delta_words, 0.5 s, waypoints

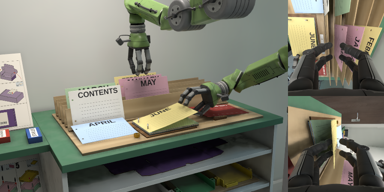R 143 366 1225, -87 26 -42, -24 -96 -12, 16, tips 18 -16 146, 18 16 146, -18 16 146, -18 -16 146. L -23 250 1340, 2 100 2, -44 -1 90, 18, tips 18 17 147, 18 -17 147, -18 -17 146, -18 17 147. Base. Camera 1257, -1 25 97, 100 3 0

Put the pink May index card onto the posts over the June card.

R right 24 up 10 away 17 tipaway 4 tipright 5 open 1t500500500i500501500m500501500r500499500 L left 4 down 14 away 36 tipnear 4 cw 1 open 1t500500500i500500500m500500501r500500500
